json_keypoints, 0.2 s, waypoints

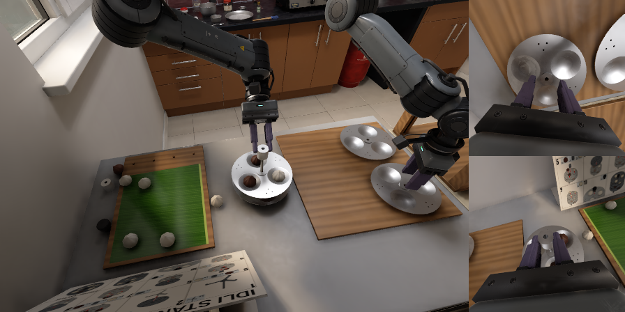R 351 -12 155, 80 -12 -59, -15 -99 0, 27. L 480 380 62, 0 0 -100, -87 49 0, 45. Base. Camera 755 -148 587, -67 10 -74, 20 98 -5
{"right": {"points": [254.8, 2.7, 225.9, 354.1, 11.5, 155.2, 347.3, -34.8, 155.2]}, "left": {"points": [479.9, 380.1, 182.3, 451.6, 396.5, 62.4, 508.2, 364.5, 62.3]}, "base": [0.0, 0.0, 0.000]}

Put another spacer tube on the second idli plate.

{"right": {"points": [254.8, 2.7, 215.9, 353.3, 6.2, 145.2, 348.1, -29.4, 145.2]}, "left": {"points": [479.8, 380.1, 182.2, 451.5, 396.5, 62.3, 508.2, 364.5, 62.2]}, "base": [0.1, 0.0, 0.000]}
